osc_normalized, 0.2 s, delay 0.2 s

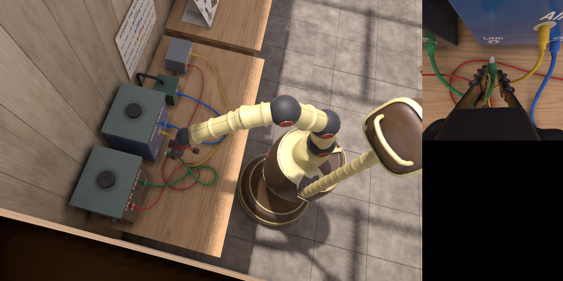R 650 313 90, 26 7 -96, 24 -97 0, 20. Base. Camera 347 668 1454, 11 -35 -93, -90 -43 5

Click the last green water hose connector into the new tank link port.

[0.007, -0.002, -0.027, 0.012, 0.008, -0.011, 1.00, 0.000, 0.000, 0.000]
